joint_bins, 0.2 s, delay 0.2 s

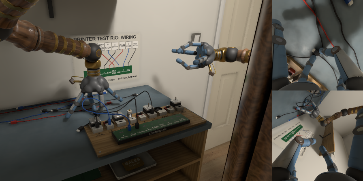R joints 97 50 -104 102 140 -60 -94, 582 -268 253, 33 94 0, 0 0 100, 23, tips 0 -21 179, 146 0 157, 0 21 179, -146 0 157. L joints 39 70 -110 91 69 -72 -110, 663 158 9, 0 0 -100, 98 18 0, 21, tips 0 20 179, 141 0 162, 0 -21 179, -145 0 159. Torso joints 484. Base. Camera -176 386 451, 82 -44 -37, -47 -88 1

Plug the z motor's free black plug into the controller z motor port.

128 128 128 128 128 128 128 30 128 128 128 128 128 128 128 128 128 128 128 128 128 128 128 128 128 128 128 15 128 127 128 128 128 128 128 129 127 128 128 128 128 128 128 128
